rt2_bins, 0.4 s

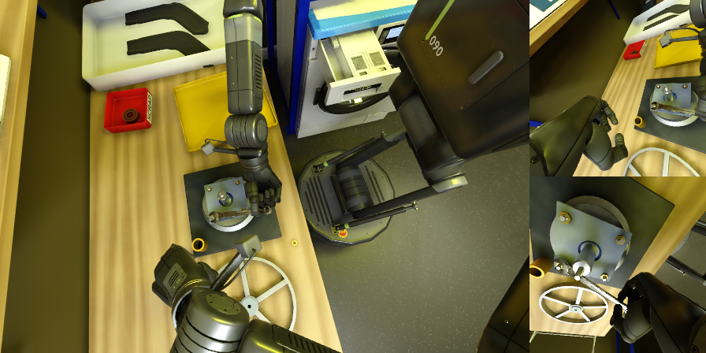R 438 126 112, 20 94 -29, -29 -22 -93, 0, tips 18 41 104, 19 53 106, 7 45 63, -11 43 56, -22 42 51. L 567 200 213, 0 0 -100, -70 71 0, 8, tips 17 -30 106, 18 -63 108, 6 -43 74, -10 -40 66, -21 -39 59. Base. Camera 412 222 710, -2 -31 -95, -97 23 -6

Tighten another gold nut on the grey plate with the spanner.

0 136 143 128 127 127 93 255 128 128 128 128 128 128 128 128 128 128 128 128 128 128 128 128 129 128 128 128 128 235 128 128 128 128 128 128 128 128 128 128 128 128 128 128 128 128 128 128
